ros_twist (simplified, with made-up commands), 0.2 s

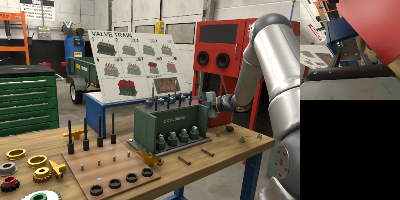R 646 -326 81, 87 42 -27, -32 6 -95, 58. Base. Camera -55 367 366, 80 -54 -26, -55 -83 4

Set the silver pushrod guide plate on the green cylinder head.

twist: {linear: {x: 0.025, y: 0.000, z: -0.009}, angular: {x: 0.05, y: 0.01, z: -0.04}}
gripper: {position: 0.048}
cmd_vel: {linear: {x: 0.000, y: 0.000}, angular: {z: 0.00}}
